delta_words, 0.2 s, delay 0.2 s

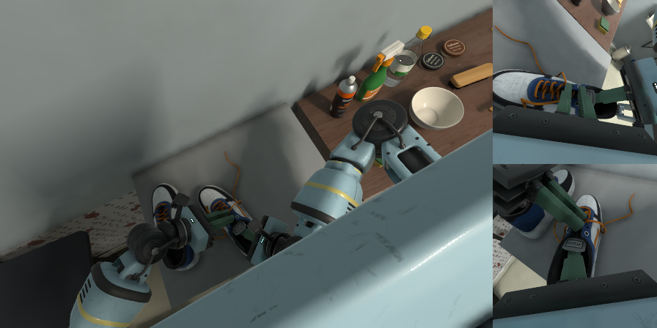R -77 652 37, -63 72 28, 41 0 91, 0. L -124 631 77, 69 64 33, 65 -35 -68, 13. Base. Camera 744, -11 94 33, 99 11 0

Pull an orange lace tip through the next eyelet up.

R right 0 L right 2 down 4 near 2 tipaway 0 B500500500
